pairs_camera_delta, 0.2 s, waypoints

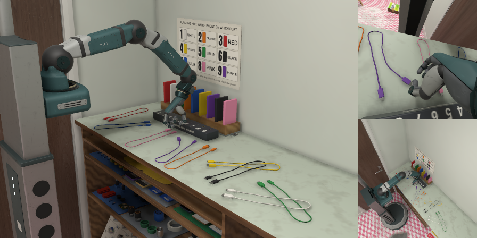R -7 38 2020, 27 96 7, -96 28 -5, 10, tips 17 29 107, 18 65 108, 6 43 74. Base. Camera 732, -1 -95 -32

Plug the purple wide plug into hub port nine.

position x=-2 y=+0 z=+2 rotation rx=+0.9 ry=-8.4 rz=+3.0 grip=+1 thumb thumb_x=+1 thumb_y=+0 thumb_z=+0 index index_x=+0 index_y=-1 index_z=-1 middle middle_x=+0 middle_y=+0 middle_z=+0 | base forward=+0 left=+0 turn_left=+0.0
